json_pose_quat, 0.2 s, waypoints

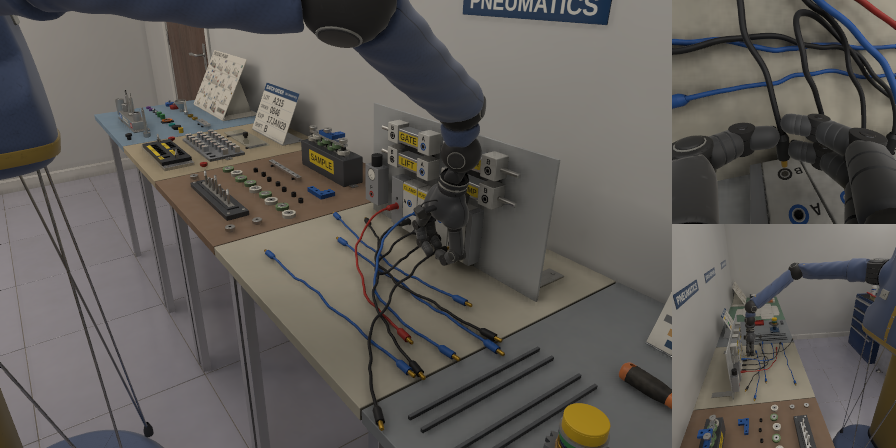R 817 -473 54, 5 25 -97, 14 96 25, 4, tips 0 -16 158, 15 6 160, -15 15 161. Base. Camera 41 -1212 639, 51 74 -43, 82 -58 -3
{"arm": {"position": [0.817, -0.473, 0.054], "rotation": [0.016, 0.074, 0.989, 0.126], "gripper": 0.004, "thumb": [0.000, -0.016, 0.158], "index": [0.015, 0.006, 0.160], "middle": [-0.015, 0.015, 0.161]}, "base": [0.000, 0.000, 0.000]}

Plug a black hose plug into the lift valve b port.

{"arm": {"position": [0.817, -0.472, 0.054], "rotation": [0.018, 0.071, 0.989, 0.125], "gripper": 0.000, "thumb": [0.000, -0.012, 0.157], "index": [0.015, 0.002, 0.158], "middle": [-0.015, 0.010, 0.159]}, "base": [0.000, 0.000, 0.001]}
